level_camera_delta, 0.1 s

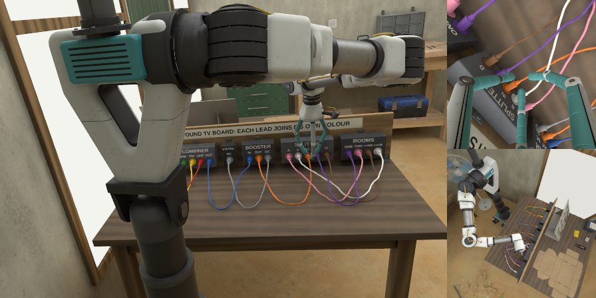R 264 523 1090, 2 99 13, -93 7 -37, 29, tips 0 -21 199, 18 10 200, -18 10 200. Base. Camera 616, -5 40 92, 99 11 0

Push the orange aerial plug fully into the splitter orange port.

R492522511500500500501t500500500i500500501m501500500 B500500500
